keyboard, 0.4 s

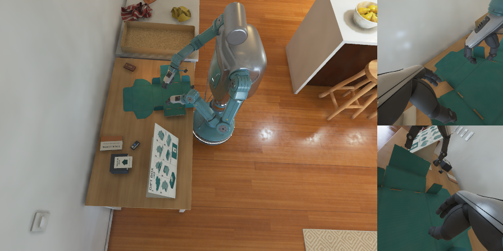R -64 1440 968, -3 100 1, -63 -1 -77, 34, tips 16 21 125, 21 70 126, 4 70 126. L -8 1387 788, -2 98 18, 100 2 -3, 79, tips 15 0 125, 21 -96 126, 4 -94 125. Base. Camera 1544, 6 91 41, 100 -6 0

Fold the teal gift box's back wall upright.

R> a35 r16 w43 i1 q25 j2 x9 thumb 0 6 -1 index 0 -4 -1 middle 0 -2 -1 L> a2 f32 w79 k7 e10 z7
